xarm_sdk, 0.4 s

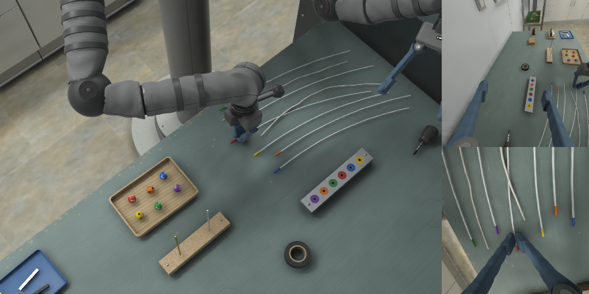R 476 -69 12, 0 0 -100, 100 10 0, 1. L 701 211 290, 43 -68 -60, -90 -35 -26, 124. Camera 1053 -427 1332, -39 20 -90, 47 88 -1
right.set_servo_cartesian([476.4, -68.5, 11.9, -180.0, -0.1, 95.6])
right.set_gripper_position(7)
left.set_servo_cartesian([701.3, 211.0, 289.7, -156.4, -49.5, -87.3])
left.set_gripper_position(850)

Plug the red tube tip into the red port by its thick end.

right.set_servo_cartesian([477.9, -83.9, 20.0, -180.1, -0.1, 96.7])
right.set_gripper_position(2)
left.set_servo_cartesian([701.5, 211.1, 289.5, -156.4, -49.4, -87.3])
